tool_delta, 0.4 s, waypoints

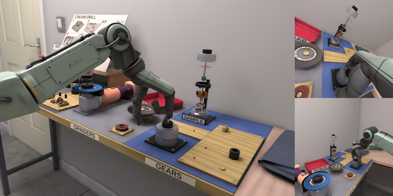R 32 261 631, 1 100 0, 96 -1 27, 44, tips 19 11 147, 20 96 148, 8 53 89, -13 48 79. Base. Camera 324, 1 30 95, 100 -5 0

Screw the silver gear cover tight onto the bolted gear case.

R463511504502500500502t501500500i500504501m500500500r500500500 B500500500
